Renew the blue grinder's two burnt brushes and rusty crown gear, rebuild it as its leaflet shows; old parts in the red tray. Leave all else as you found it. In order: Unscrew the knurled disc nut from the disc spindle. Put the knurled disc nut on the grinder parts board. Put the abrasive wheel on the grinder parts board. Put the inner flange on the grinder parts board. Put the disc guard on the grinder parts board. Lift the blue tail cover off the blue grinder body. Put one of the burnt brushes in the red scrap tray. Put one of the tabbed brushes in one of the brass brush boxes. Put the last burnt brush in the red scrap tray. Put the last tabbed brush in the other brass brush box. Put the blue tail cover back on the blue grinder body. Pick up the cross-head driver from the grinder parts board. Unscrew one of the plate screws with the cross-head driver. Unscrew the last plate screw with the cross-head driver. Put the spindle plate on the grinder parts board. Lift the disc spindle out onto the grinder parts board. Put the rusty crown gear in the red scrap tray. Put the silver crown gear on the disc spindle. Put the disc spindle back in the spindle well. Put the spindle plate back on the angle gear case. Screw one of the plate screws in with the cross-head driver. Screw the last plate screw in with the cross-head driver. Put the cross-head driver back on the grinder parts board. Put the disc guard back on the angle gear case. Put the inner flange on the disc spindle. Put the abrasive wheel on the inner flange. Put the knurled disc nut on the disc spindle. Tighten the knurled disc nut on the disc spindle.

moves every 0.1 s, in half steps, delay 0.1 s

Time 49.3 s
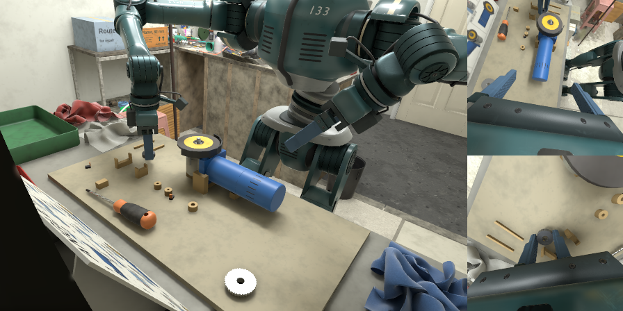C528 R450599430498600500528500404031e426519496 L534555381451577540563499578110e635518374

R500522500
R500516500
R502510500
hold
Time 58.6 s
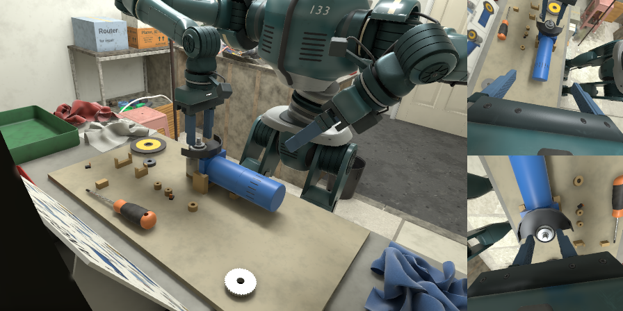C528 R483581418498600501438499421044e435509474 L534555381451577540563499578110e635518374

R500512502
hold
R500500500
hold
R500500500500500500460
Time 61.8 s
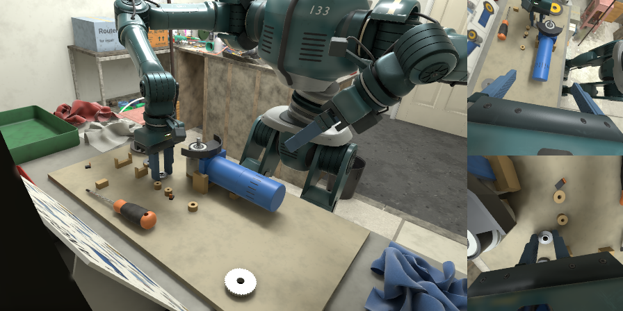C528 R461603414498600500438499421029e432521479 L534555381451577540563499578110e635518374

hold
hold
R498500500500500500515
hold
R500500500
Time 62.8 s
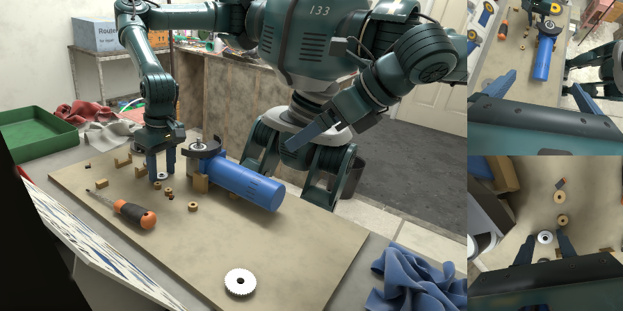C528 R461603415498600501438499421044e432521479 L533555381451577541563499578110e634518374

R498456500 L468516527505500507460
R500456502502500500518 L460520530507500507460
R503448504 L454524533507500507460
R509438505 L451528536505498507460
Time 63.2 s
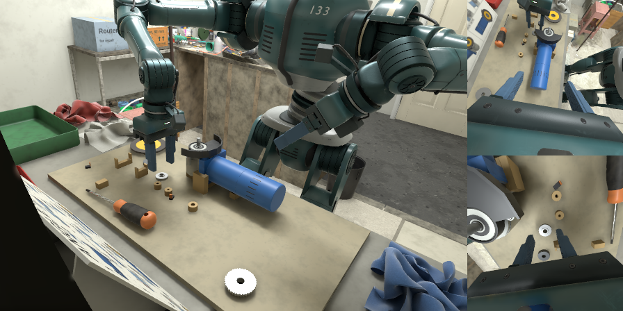C528 R461593415498600501438500421051e431516481 L526559386447572544563499578074e629520371

R523432507 L449528538505498507460
R540432510e504456501 L451528538507500509460
R557448516e509464491 L451528538507500509460
R568472520 L451528538505498507460
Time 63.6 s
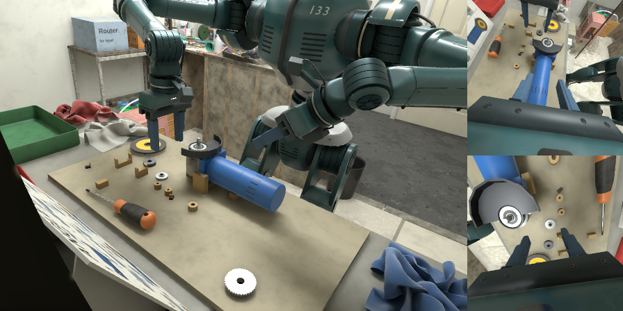C528 R467579417498600501438499421062e432508481 L514566395442566547563499578038e620524367

R561500517500498500500 L453530535505498507466
R546520513 L454530533505500507500e456518488
R526532508 L456534531505500509500e456518490
R507536503 L460536528505500509500e461524494
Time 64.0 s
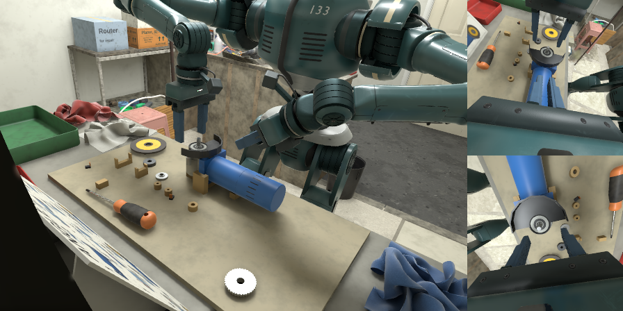C528 R479580420498600501439499421062e433509477 L504572402439561550563499578002e610528364

R500530500 L471538523507498507500
R500520500 L482536515505498507500
R500510500 L491534507
L498530502502500502500
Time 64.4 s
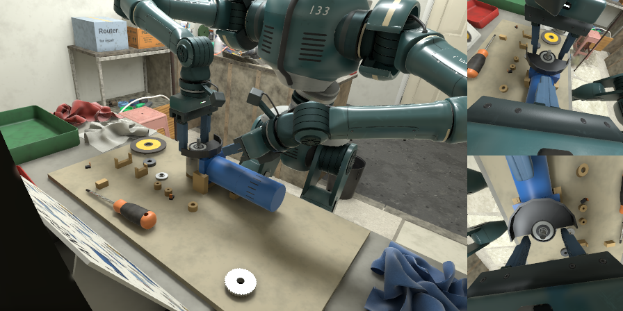C528 R479585420498600501439499421062e433511477 L498580407435555552562500578000e606535364

L502518500
hold
hold
hold
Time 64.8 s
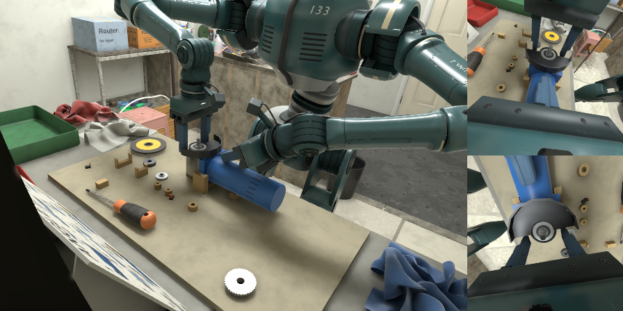C528 R480585421498600501439499421062e433511477 L498583407434554552562499578000e606536365

R500500500500500500460
R500500500500500500460
R500500500500500500460
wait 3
R500500500500500500460
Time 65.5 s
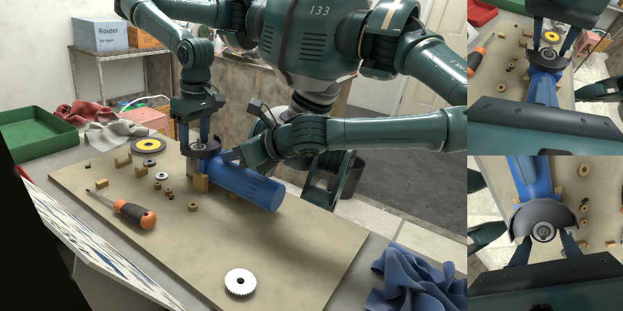C528 R480585421498600501439499421047e433511477 L498583407434554552562499578000e606536365

R500500500500500500460
R500500500500500500490
R500500500500500500490
R500500500500500500490
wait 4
R500494500
R500488500
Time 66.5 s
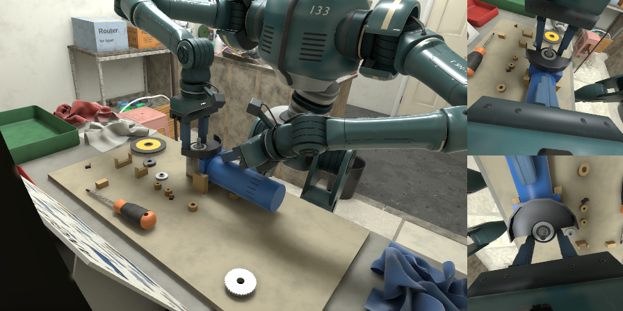C528 R480585421498600501439499421044e433511477 L498583407434554552562499578000e606536365

R500484500
R500486500
R500492498
hold
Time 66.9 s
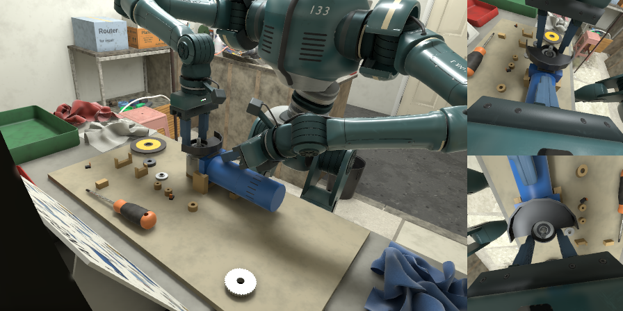C528 R480583421498600501439499421044e433510477 L498583407434554552562499578000e606536365

hold
hold
R500480500
R500460500
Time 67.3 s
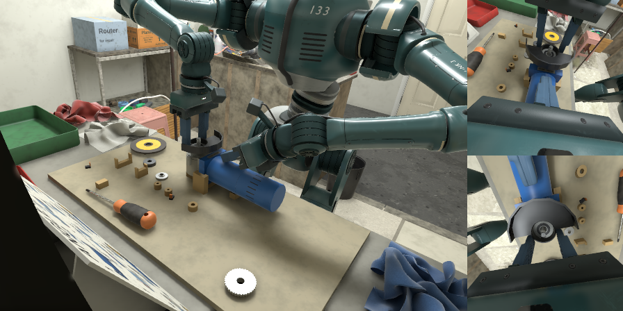C528 R480581421498600501439499421044e433509477 L498583407434554552562499578000e606536365

R500454500
R496456503
R483456523
R467462547
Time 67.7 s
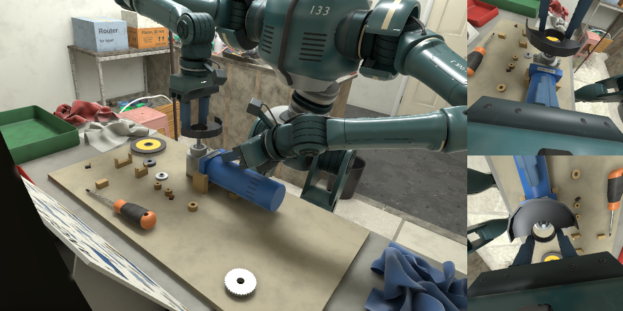C528 R478571422498600501439499421044e432504481 L498583407434554552562499578000e606536365

R455496565e475494578
R450532570
R453562562
R465580548
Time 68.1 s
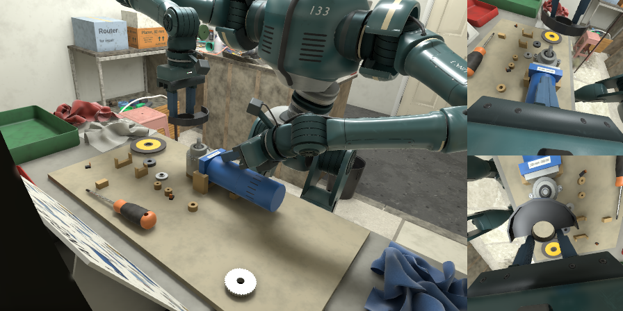C528 R468576437498600500439499421044e427507498 L498583407434554552562499578000e606536365

R478586532500502500500
R490578518
R497562507
R498546500
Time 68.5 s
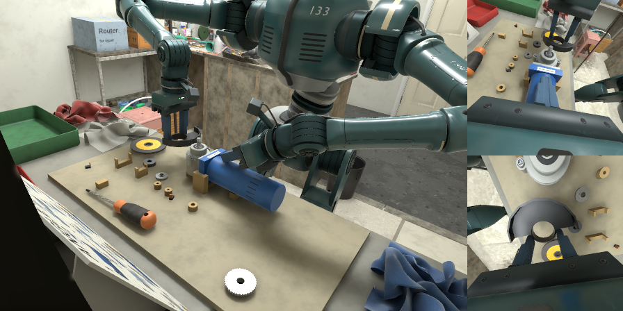C528 R465593441498600500438499421044e426516502 L498583407434554552562499578000e606536365

R498540500e501514492
R500536500e501514492
R500528500e501512492
R500518498
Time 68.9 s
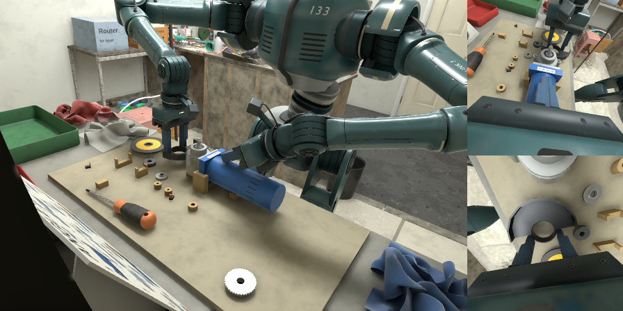C528 R465601441498600501438499421044e426519500 L498583407434554552562499578000e606536365

R500508498
hold
hold
R500500500500500500518
hold
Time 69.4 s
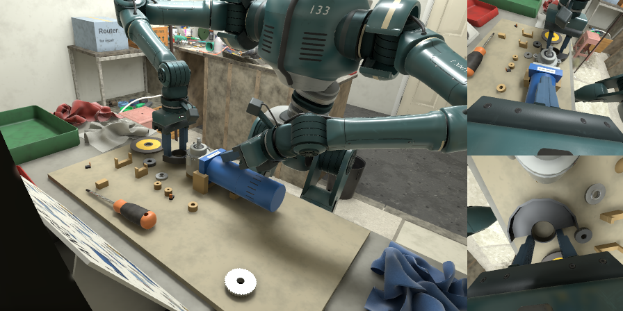C528 R465602441498600500438499421044e426520499 L498583407434554552562499578000e606536365

hold
hold
hold
hold
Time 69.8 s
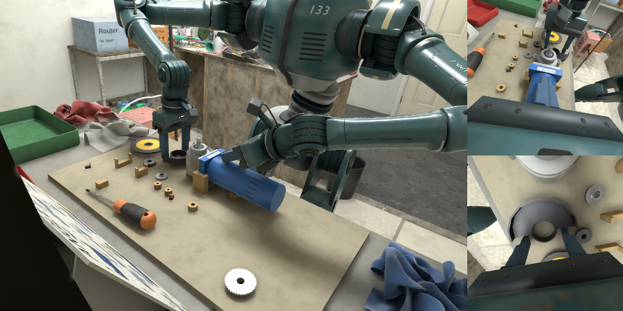C528 R465602441498600500438499421062e426519499 L498583407434554552562499578000e606536365

R498482500 L502486500
R498466500 L504468499497500496540
R500458500 L515464490495500497540
R504458499500500500460 L531478477495500495540
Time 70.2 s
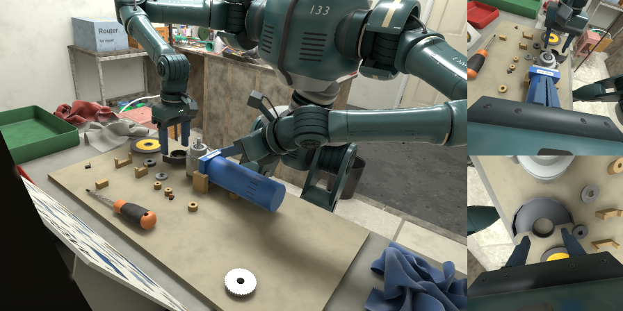C528 R464596441498600500438499421062e426517501 L500578406435556551562500578010e608532364

R515452482502500500460 L543494463495500493540
R526444460502500500460 L550504458495500493540
R537446438500500500460e515468435 L554512456495500493540
R543448425500500500468 L554516458495500493540
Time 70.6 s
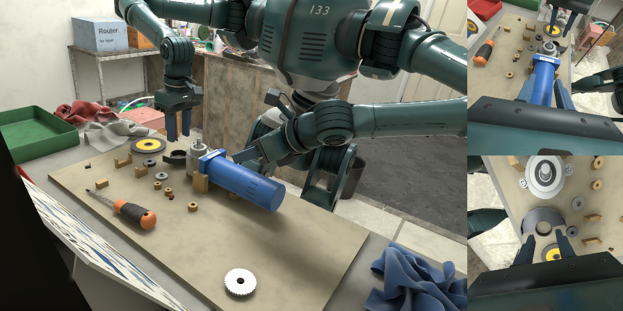C528 R470585433498600501438499421032e427511493 L510578398438562549562499579046e618530367

R549450420 L550518458495500493532
R553454419 L548520458495500493500
R553460421 L548522458495502493500e528488512
R550466426 L544524459495502493500
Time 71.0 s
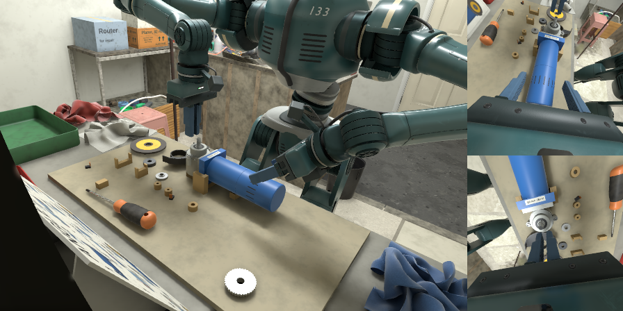C528 R481575416498600501438500421008e435507474 L521582388442567547562499578078e626529370

R540472440 L536526468493500493500
R528478457498498500500 L524530482493500493500
R515488478 L502530500
L484530513500500498500
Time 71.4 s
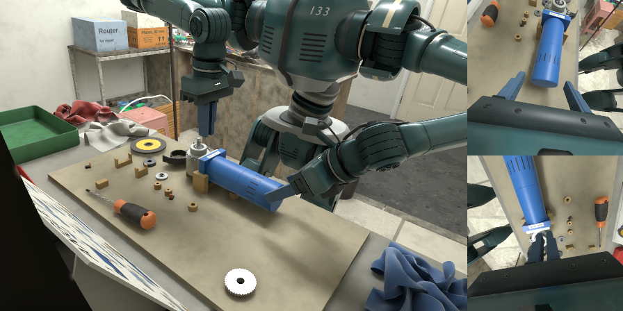C528 R488570406498600501439499421008e442505465 L526588384445571544562500578078e628529371

L475530520
L477528520
L484522515
L491514507
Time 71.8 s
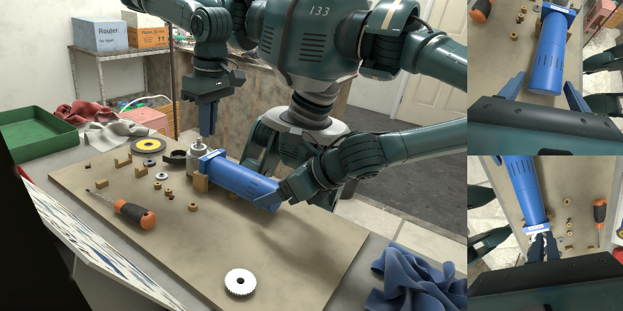C528 R488570406498600500439499421008e442505465 L522594388445571544562499578078e624531369

L493510505
L493508505
L494506503
hold
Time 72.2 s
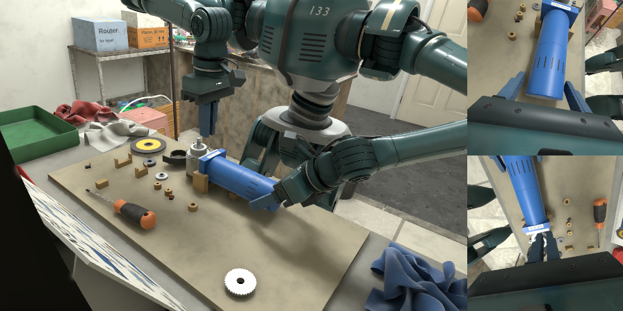C528 R488570406498600500439499421008e442505465 L520596389445571544562499578078e621533369

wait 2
L502500502
L502500502500500500460
L502500502500500498460
L502500502500500498460
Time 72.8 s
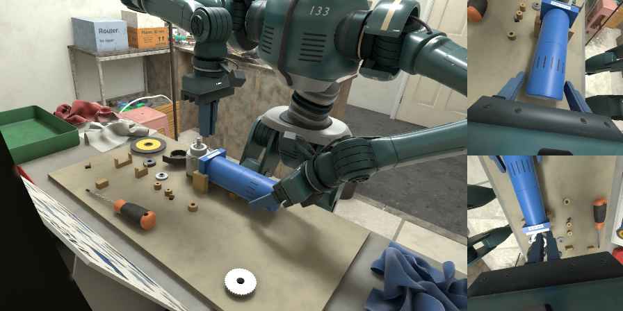C528 R488570406498600500439499421008e442505465 L520596389445571544562499578070e622533369

L500500500500500500460
L500500500500500500490
L500500500500500500490
L500500500500500500490
hold
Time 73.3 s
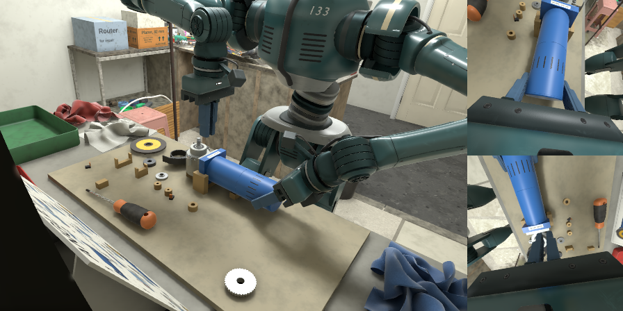C528 R488570406498600500439499421008e442505465 L520596389446572544562499578061e622532369

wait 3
L504500497
L509500495
L513500492
R504500497 L516500487
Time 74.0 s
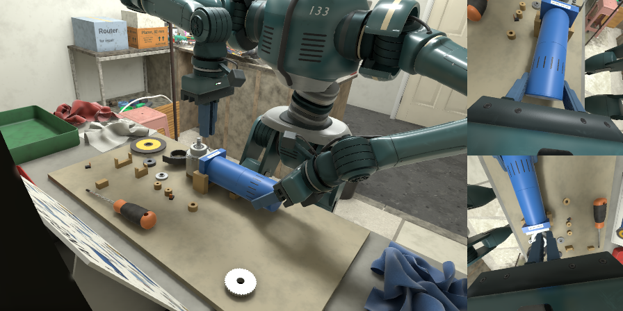C528 R488570406498600500439499421008e442505465 L521596389446572544562499578061e623532369

R517504489 L522500483
R531510477 L531500475
R549518464 L538500472
R560522457 L538498472
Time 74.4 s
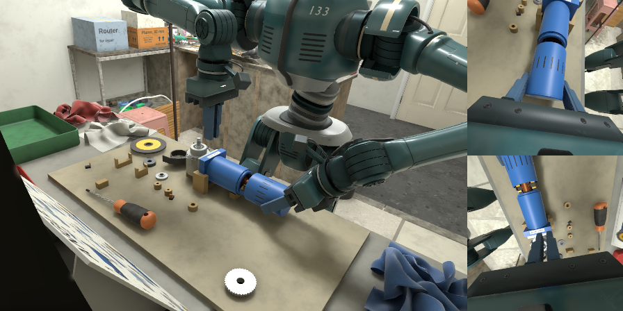C528 R493571403498600500439499421008e447506459 L527596385446572544562499578061e628531372

R564526454 L539488480
R562530454 L543476490
R553532460e550516458 L554466494
R538532470 L566458494
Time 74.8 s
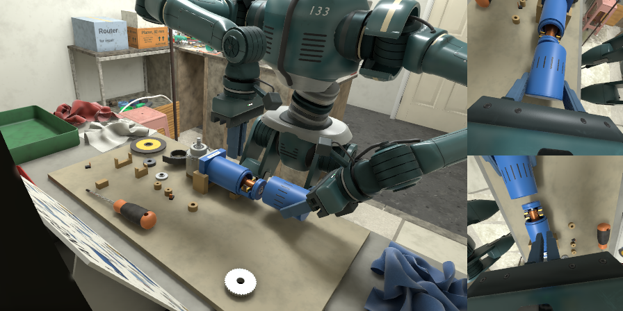C528 R506577393498600501439499421008e459510447 L537593381446572544562499579061e637527376

R520526485 L572452493
R506516497 L574450493
R500506500 L572452493
L568458494
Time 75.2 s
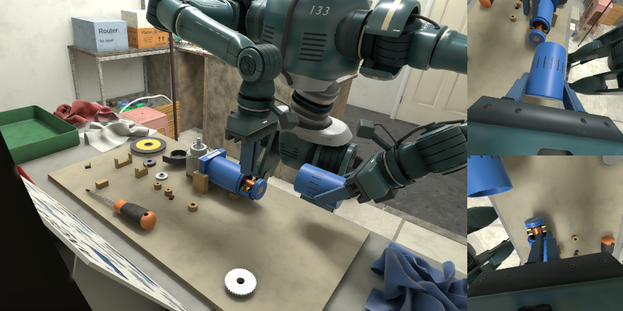C528 R510582390498600501439499421008e461512445 L553582379446572543562499579061e649521387

L554468496
L538476496
L520488499
L506496499
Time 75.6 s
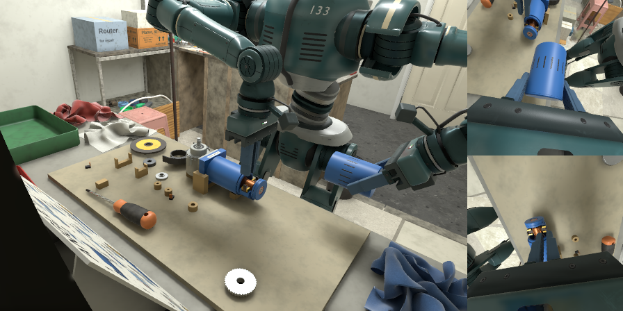C528 R510582390498600500439499421008e461512445 L563575379446572544562499579061e655518394

hold
hold
R498512500
R496524501
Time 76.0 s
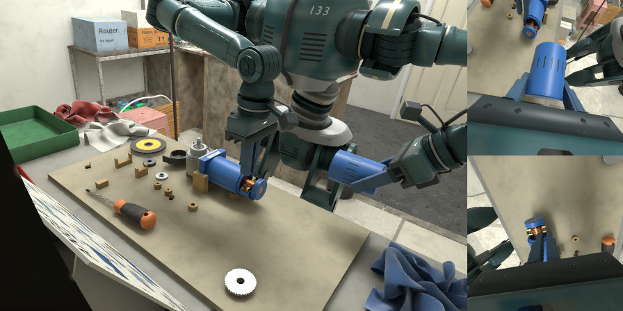C528 R510582390498600500439499421008e461512445 L563575379446572544562499578061e655518394

R496528501
R498526500
R500526498
R502524498
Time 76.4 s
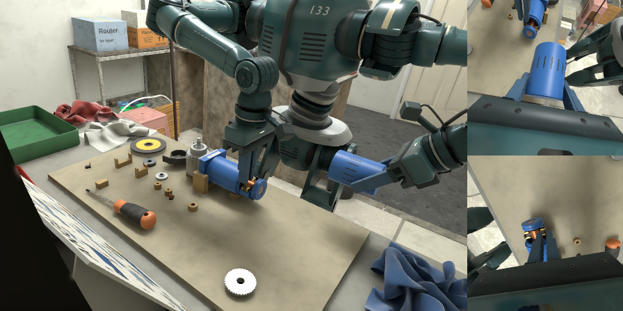C528 R510588390498600500439499421008e462516445 L563575378446572544562499578061e655518394

R500514500
hold
R500500500
hold
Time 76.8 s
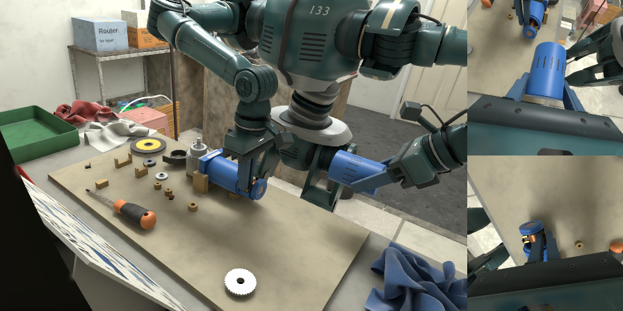C528 R510591390498600500439499421008e462517445 L563575378446572544562499578061e655518394

R500500500500500500492
hold
hold
hold
hold
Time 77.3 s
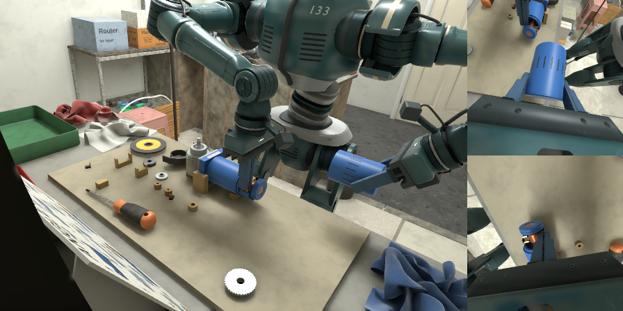C528 R510591390498600500439499421001e462517445 L563575378446572544562499578061e655518394

hold
R500482500
R500464500
R502458500
R498460500
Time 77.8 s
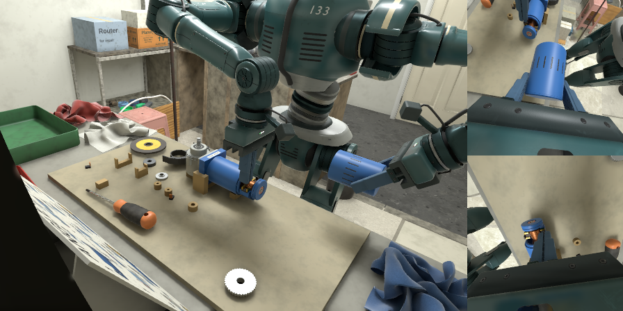C528 R510585390498600500439499421001e461514445 L563575379446572544562499578061e655518394

R474460502498500500500
R448460506496500503500
R423468510495500505500
R405478512495500505500
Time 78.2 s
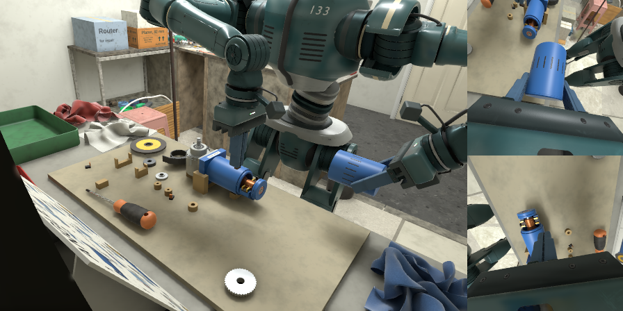C528 R499577391496600497439495421001e454509451 L563575378446572544562499578061e655518394

R397486511497500505500
R396490509497500505500
R399498511495500505500
R399502511495500505500
